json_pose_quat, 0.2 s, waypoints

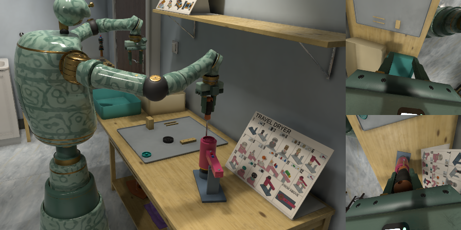R 539 -396 314, 0 0 -100, 100 4 0, 32. L 445 224 391, 0 -1 -100, -100 -1 0, 50. Base. Camera -168 -1437 792, 43 82 -38, 89 -45 3
{"right": {"position": [0.539, -0.396, 0.314], "rotation": [0.001, -0.691, -0.723, 0.001], "gripper": 0.032}, "left": {"position": [0.445, 0.224, 0.391], "rotation": [0.004, 0.710, -0.704, 0.003], "gripper": 0.050}, "base": [0.000, 0.000, 0.000]}

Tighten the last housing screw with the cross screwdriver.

{"right": {"position": [0.537, -0.396, 0.314], "rotation": [-0.002, -0.481, -0.877, -0.002], "gripper": 0.023}}
